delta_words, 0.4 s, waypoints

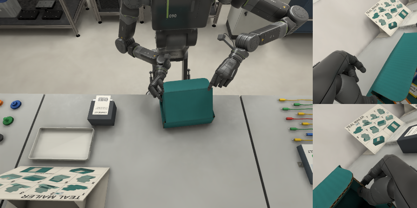R 16 774 492, 40 25 -88, -89 -12 -44, 0, tips 16 38 124, 16 52 126, 6 45 63, -10 43 56, -22 42 51. L 242 681 504, -30 93 -21, 54 35 77, 36, tips 15 -12 125, 15 -81 125, 6 -44 74, -10 -41 66, -22 -39 59. Base. Camera 1740, -1 86 51, 100 2 0

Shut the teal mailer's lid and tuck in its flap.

R down 2 near 1 tipaway 0t500514495i503486495m500500500r500500500l501499501 L left 102 up 15 away 10 tipaway 4 cw 9 tipright 12t500501499i500500500m500500500r500500499l500500500 B500500500
